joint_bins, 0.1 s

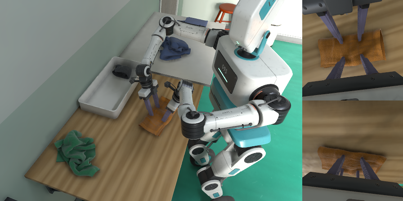R joints 96 37 -117 95 -68 65 89, 416 -145 810, -23 19 -96, -65 -76 0, 62. L joints 85 4 -106 108 -117 70 -109, 355 -91 810, 22 -19 -96, -65 -76 0, 62. Torso joints 339. Base. Camera 623 746 1788, -15 -70 -70, -98 18 3

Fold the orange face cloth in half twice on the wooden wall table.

125 128 127 126 127 126 126 110 126 128 126 127 126 127 128 111 128 128 128 128
